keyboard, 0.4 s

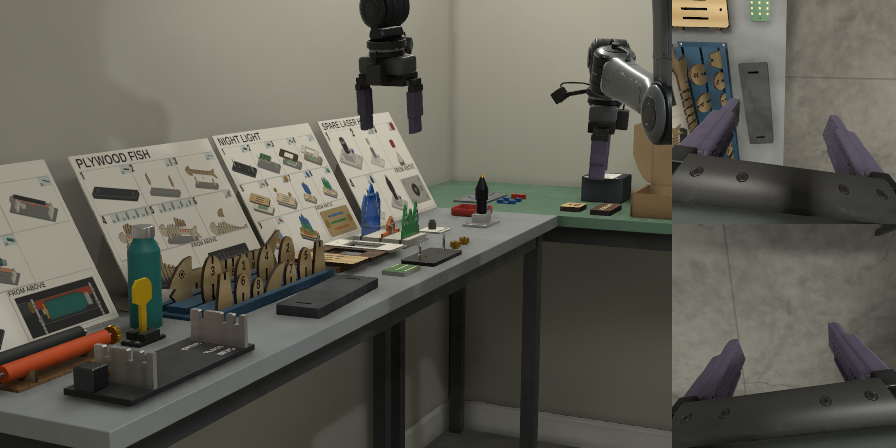R 496 240 2099, -4 100 8, 28 -6 96, 94. L 97 147 2002, 6 99 11, 80 2 -60, 94. Base. Camera 1321, 0 16 99, 100 1 0

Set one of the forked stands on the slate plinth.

L> a59 r28 w60 i9 q4 l7 x52
